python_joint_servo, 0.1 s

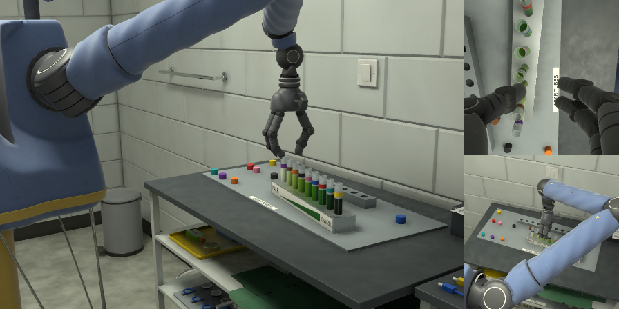R joints 128 46 -126 118 -73 20 -13, 663 -297 182, -3 -1 -100, -98 18 2, 41, tips 0 -33 176, 15 31 178, -15 31 178. Torso joints 628. Camera -297 -1522 523, 52 83 -22, 84 -54 -3
arm.servo_j([2.241, 0.802, -2.204, 2.066, -1.270, 0.352, -0.225])
arm.gripper.move(0.041)
arm.move_thumb(0.000, -0.033, 0.176)
arm.move_index(0.015, 0.031, 0.178)
arm.move_middle(-0.015, 0.031, 0.178)
torso.move(0.628)

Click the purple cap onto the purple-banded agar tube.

arm.servo_j([2.206, 0.722, -2.159, 2.071, -1.237, 0.357, -0.136])
arm.gripper.move(0.042)
